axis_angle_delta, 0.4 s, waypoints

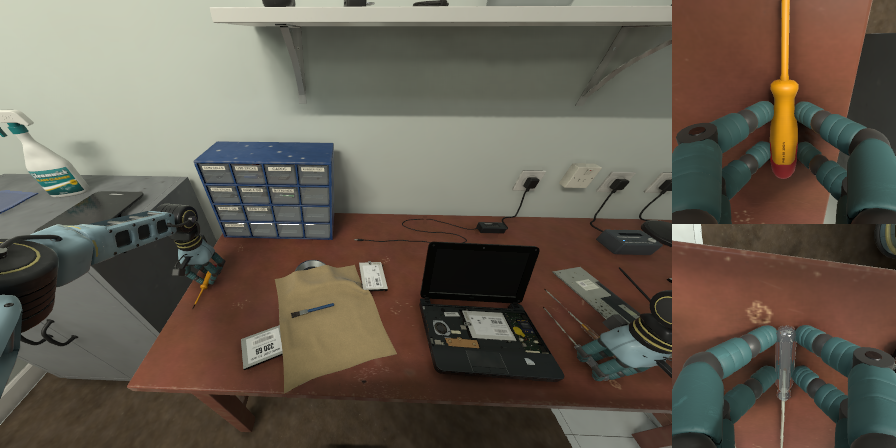R 344 -574 15, 0 0 -100, -11 99 0, 12, tips 19 -12 131, 19 16 131, -19 14 131, -19 -14 131. L 575 393 16, 0 0 -100, 1 100 0, 13, tips 19 14 130, 19 -15 131, -19 -17 131, -19 17 131. Base. Camera 138 1 580, 77 1 -63, 2 -100 0

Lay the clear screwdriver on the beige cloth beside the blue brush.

right position: -0.1 0.1 4.0; rotation: 0.26 0.52 -0.82 0.3; gripper: 0.0; thumb: 0.0 0.6 -0.2; index: 0.0 -1.0 -0.3; middle: 0.0 -0.9 -0.3; ring: 0.0 0.9 -0.3
left position: -0.2 -0.2 4.2; rotation: 0.29 0.05 -0.96 0.3; gripper: 0.0; thumb: 0.0 -1.1 -0.5; index: 0.0 1.8 -0.8; middle: 0.0 2.1 -0.9; ring: 0.0 -2.0 -0.9
base: 0.0 0.0 0.0
